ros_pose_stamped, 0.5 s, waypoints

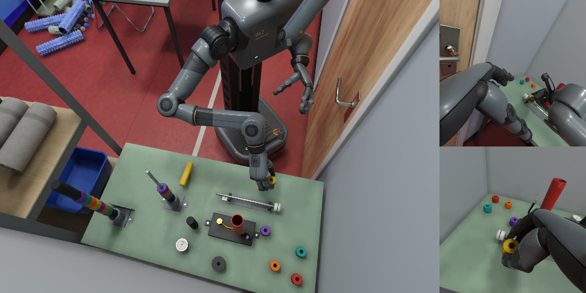R 559 -286 115, 34 30 -89, 66 -75 -1, 31, tips 17 22 123, 26 69 125, 6 70 125, -13 41 58. L 380 -99 265, 24 -83 -50, -97 -26 -3, 96, tips 17 13 122, 29 -106 123, 6 -107 125, -18 -107 121. Base. Camera 787 -549 1051, -43 16 -89, 49 87 -8
right_pose: {position: {x: 0.5590, y: -0.2859, z: 0.1148}, orientation: {x: -0.911, y: -0.341, z: -0.216, w: 0.084}}
right_gripper: {position: 0.0310}
right_thumb: {thumb_x: 0.0168, thumb_y: 0.0219, thumb_z: 0.1235}
right_index: {index_x: 0.0255, index_y: 0.0690, index_z: 0.1250}
right_middle: {middle_x: 0.0056, middle_y: 0.0698, middle_z: 0.1247}
right_ring: {ring_x: -0.0133, ring_y: 0.0407, ring_z: 0.0580}
left_pose: {position: {x: 0.3805, y: -0.0990, z: 0.2647}, orientation: {x: 0.682, y: -0.533, z: 0.405, w: 0.294}}
left_gripper: {position: 0.0960}
left_thumb: {thumb_x: 0.0168, thumb_y: 0.0126, thumb_z: 0.1220}
left_index: {index_x: 0.0291, index_y: -0.1059, index_z: 0.1235}
left_middle: {middle_x: 0.0056, middle_y: -0.1069, middle_z: 0.1246}
left_ring: {ring_x: -0.0180, ring_y: -0.1070, ring_z: 0.1210}
base: {forward: 0.0000, left: 0.0000, turn_left: 0.000}

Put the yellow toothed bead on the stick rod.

right_pose: {position: {x: 0.5401, y: -0.3746, z: 0.1965}, orientation: {x: -0.923, y: -0.308, z: -0.217, w: 0.075}}
right_gripper: {position: 0.0164}
right_thumb: {thumb_x: 0.0178, thumb_y: 0.0364, thumb_z: 0.1205}
right_index: {index_x: 0.0246, index_y: 0.0622, index_z: 0.1236}
right_middle: {middle_x: 0.0056, middle_y: 0.0632, middle_z: 0.1226}
right_ring: {ring_x: -0.0134, ring_y: 0.0425, ring_z: 0.0564}
left_pose: {position: {x: 0.3806, y: -0.0995, z: 0.2645}, orientation: {x: 0.682, y: -0.533, z: 0.405, w: 0.294}}
base: {forward: 0.0001, left: 0.0000, turn_left: 0.000}
